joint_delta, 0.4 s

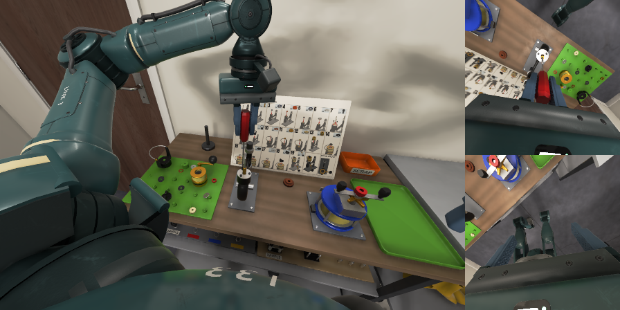R joints 131 45 -94 119 -52 98 -105, 317 -154 317, 0 0 -100, 0 -100 0, 110. L joints 120 55 -94 112 114 -102 -79, 383 230 280, 0 0 -100, -67 75 0, 23. Torso joints 332. Base. Head 37 40. Camera 97 51 482, 61 46 -64, 60 -80 0

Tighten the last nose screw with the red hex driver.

R500500500499501501500500 L466499541500489481026478 B500500500 E499500
